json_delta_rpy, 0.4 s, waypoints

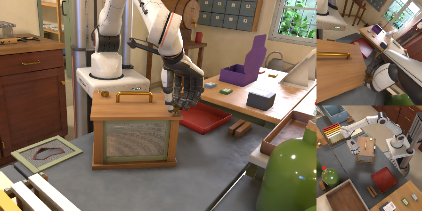R 612 43 957, 0 2 -100, -48 88 2, 18, tips 21 47 176, 30 86 177, 6 88 178, -18 84 173, -39 87 155. Base. Camera 1278 -424 1282, -79 48 -38, 49 87 8

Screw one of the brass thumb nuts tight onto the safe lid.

{"arm": {"position": {"x": 1.4, "y": 1.9, "z": -1.4}, "rotation": {"roll": -0.1, "pitch": 0.0, "yaw": 0.0}, "grip": 0.02, "thumb": {"thumb_x": 0.1, "thumb_y": 10.9, "thumb_z": -2.5}, "index": {"index_x": -0.4, "index_y": -3.8, "index_z": -1.0}, "middle": {"middle_x": 0.4, "middle_y": -6.8, "middle_z": -2.3}, "ring": {"ring_x": 0.0, "ring_y": 0.4, "ring_z": 0.0}, "little": {"little_x": 0.1, "little_y": 0.0, "little_z": 0.0}}, "base": {"forward": 0.0, "left": -0.1, "turn_left": 0.0}}
